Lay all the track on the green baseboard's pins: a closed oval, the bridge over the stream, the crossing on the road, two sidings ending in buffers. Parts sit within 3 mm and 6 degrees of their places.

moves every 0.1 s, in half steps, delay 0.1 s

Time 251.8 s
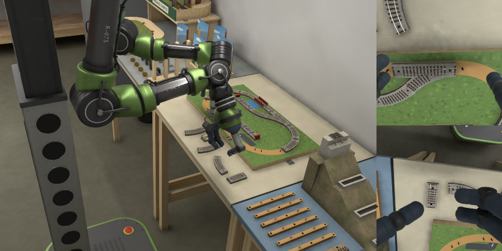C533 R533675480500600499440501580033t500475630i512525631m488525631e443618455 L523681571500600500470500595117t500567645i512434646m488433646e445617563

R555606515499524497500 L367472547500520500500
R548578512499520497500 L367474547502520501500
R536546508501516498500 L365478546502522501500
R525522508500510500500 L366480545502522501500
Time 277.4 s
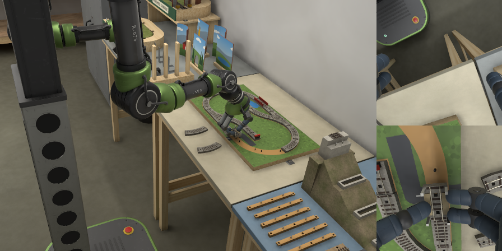C533 R547693535502600501410502457016t500483629i512515631m488515631e467621469 L452671596500600500508500600116t500567645i512434646m488434646e370607549

R496510498
R497510496
R499510497
R499510497
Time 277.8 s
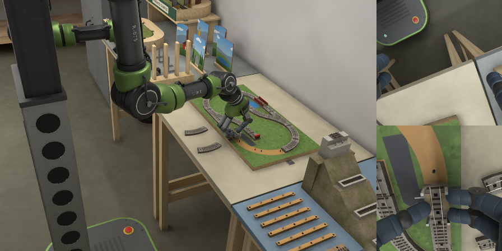C533 R547694534502600500410502457016t500483629i512515631m488515631e467621469 L452671596500600500508500600116t500567645i512434646m488434646e370607549

R500508500
R498506499
R498504499
hold
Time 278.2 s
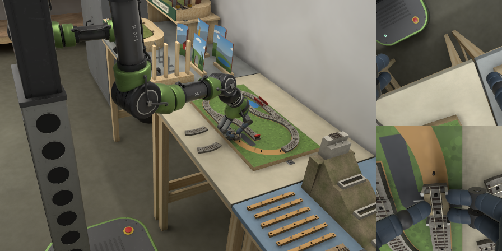C533 R547696534502600500410502457016t500483629i512515631m488515631e468621470 L452671596500600500508500600116t500567645i512434646m488434646e370607549

hold
R498500499
hold
Rt500506497i500496498m500496498
Rt500502499i500499499m500499499
R498496499t500499500i500501500m500501500
R498490499t500497500i500502500m500502500
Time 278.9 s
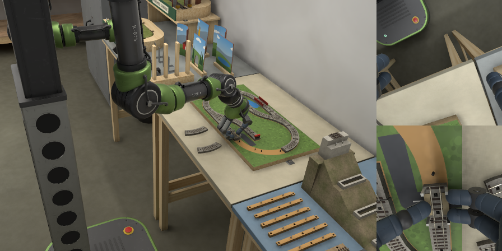C533 R547696534502600500410502457016t500483629i512516631m488516631e468621470 L452671596500600500508500600116t500567645i512434646m488434646e370607549

R498480499t500496500i500504500m500504500
R500468500t500491500i500510500m500510500
R498458499500502500500t500493500
R495462496500510500500m500506500
